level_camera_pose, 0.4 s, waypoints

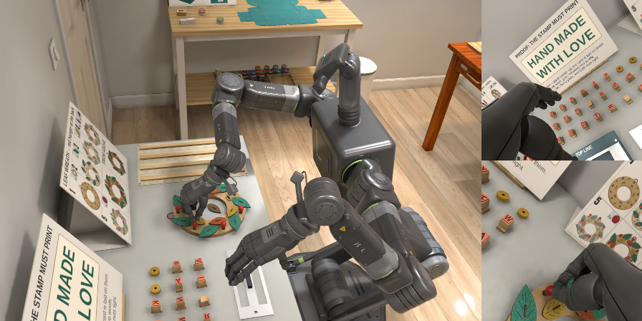R -105 1016 1006, -3 100 -1, -96 -3 -27, 0, tips 14 41 125, 17 52 126, 7 44 68, -10 41 61, -22 40 55. L 63 790 638, -2 100 0, 98 2 17, 96, tips 15 12 123, 21 -106 124, 4 -106 125, -13 -107 122, -28 -104 102. Base. Camera 1898, 2 62 78, 100 -3 0
R474754502497600499404497473000t500500500i500500500m500500500r500500500l500500500 L516697409498600500598502517096t500500500i500500500m500500500r500500500l500500500 B500500500

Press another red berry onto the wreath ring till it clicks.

R474754501497600499404497473000t501505498i501494498 L516697409497600500598502517096
